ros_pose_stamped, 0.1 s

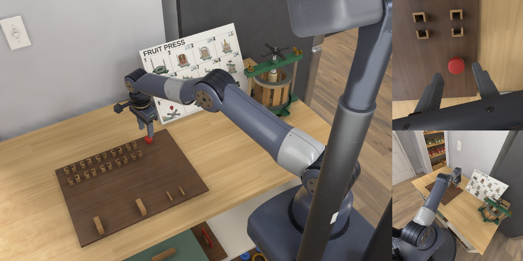R 686 257 72, 1 0 -100, 98 22 1, 46. Base. Camera -341 561 1041, 65 -32 -68, -48 -88 -4
pose: {position: {x: 0.6857, y: 0.2573, z: 0.0723}, orientation: {x: 0.626, y: 0.780, z: 0.003, w: 0.005}}
gripper: {position: 0.0457}
base: {forward: 0.0000, left: 0.0000, turn_left: 0.000}

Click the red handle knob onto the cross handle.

pose: {position: {x: 0.6849, y: 0.2569, z: 0.0491}, orientation: {x: 0.630, y: 0.777, z: 0.002, w: 0.005}}
gripper: {position: 0.0417}
